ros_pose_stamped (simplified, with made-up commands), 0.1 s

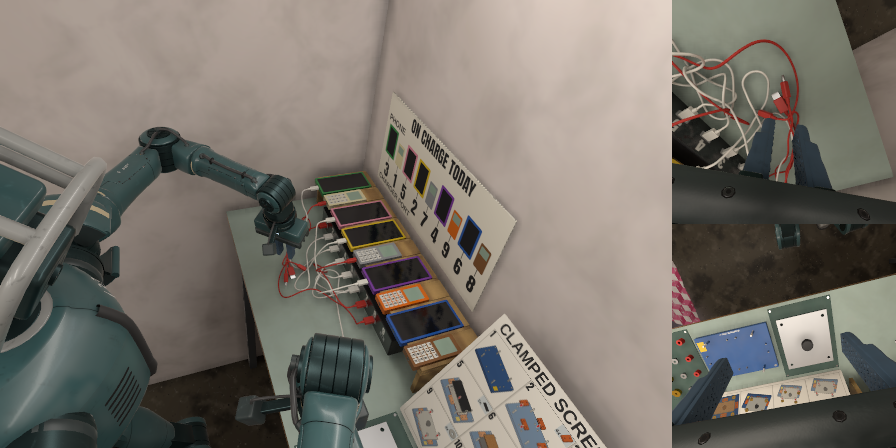R 362 -206 267, 0 0 -100, 0 100 0, 110. L 449 303 107, 14 16 -98, -73 68 0, 20. Base. Camera 257 -405 866, 30 68 -67, 94 -33 9
right_pose: {position: {x: 0.3618, y: -0.2064, z: 0.2674}, orientation: {x: 0.000, y: -1.000, z: 0.000, w: 0.000}}
right_gripper: {position: 0.1100}
left_pose: {position: {x: 0.4485, y: 0.3031, z: 0.1072}, orientation: {x: -0.398, y: 0.911, z: 0.043, w: 0.097}}
left_gripper: {position: 0.0197}
base: {forward: 0.0000, left: 0.0000, turn_left: 0.000}

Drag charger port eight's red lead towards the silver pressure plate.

right_pose: {position: {x: 0.3619, y: -0.2063, z: 0.2676}, orientation: {x: 0.000, y: -1.000, z: 0.000, w: 0.000}}
left_pose: {position: {x: 0.4327, y: 0.2711, z: 0.0895}, orientation: {x: -0.572, y: 0.814, z: 0.062, w: 0.086}}
